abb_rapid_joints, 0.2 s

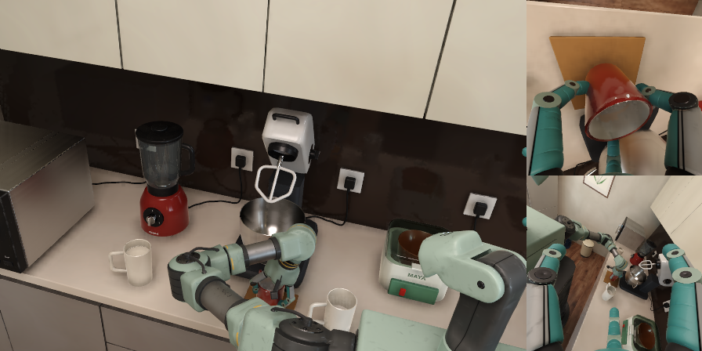R joints 87 35 -10 110 -87 106 -114, 324 -116 607, -6 95 -30, 100 4 -5, 142, tips 0 -82 147, 71 41 147, -71 41 147. L joints 61 55 -68 111 99 -125 35, 488 366 79, 18 30 -94, -53 83 17, 68, tips 0 41 145, 40 -23 146, -33 -21 146. Torso joints 473. Camera -455 176 1031, 83 21 -52, 28 -96 6
T_ROB_R: MoveAbsJ [87.1,34.7,-10.3,110.1,-86.9,105.9,-113.9], vmax, fine, tool0;
T_ROB_R: g_MoveTo 142.1;
T_ROB_R: Set_thumb [0.0,-81.8,146.7];
T_ROB_R: Set_index [70.7,40.8,146.7];
T_ROB_R: Set_middle [-70.7,40.8,146.7];
T_ROB_L: MoveAbsJ [60.9,54.7,-68.1,111.0,98.8,-125.5,35.2], vmax, fine, tool0;
T_ROB_L: g_MoveTo 68.2;
T_ROB_L: Set_thumb [0.0,40.8,144.8];
T_ROB_L: Set_index [40.0,-22.6,146.3];
T_ROB_L: Set_middle [-33.5,-21.2,145.8];
Set_torso [473.2];

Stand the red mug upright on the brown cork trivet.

T_ROB_L: MoveAbsJ [60.7,54.6,-68.1,110.9,98.4,-125.3,35.1], vmax, fine, tool0;
T_ROB_L: g_MoveTo 53.6;
T_ROB_L: Set_thumb [0.0,6.9,131.9];
T_ROB_L: Set_index [-6.7,3.8,122.0];
T_ROB_L: Set_middle [8.9,4.6,120.8];
